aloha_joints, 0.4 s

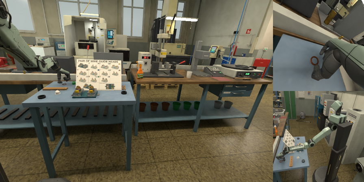R joints -72 47 42 -24 -61 43, 372 718 880, 0 -1 -100, 81 58 0, 30, tips 22 22 129, 22 90 130, 8 52 90, -13 48 79. Torso joints 686. Base. Camera 221 -726 1320, 56 75 -37, 81 -58 5
[-1.260, 0.822, 0.737, -0.427, -1.061, 0.754, 0.26, 0.022, 0.022, 0.129, 0.022, 0.090, 0.130, 0.008, 0.052, 0.090, -0.013, 0.048, 0.079, 0.686, 0.000, 0.000, 0.000]

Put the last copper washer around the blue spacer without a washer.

[-1.260, 0.824, 0.722, -0.430, -1.047, 0.761, 0.26, 0.022, 0.022, 0.129, 0.022, 0.090, 0.130, 0.008, 0.052, 0.090, -0.013, 0.048, 0.079, 0.686, 0.000, 0.000, 0.000]
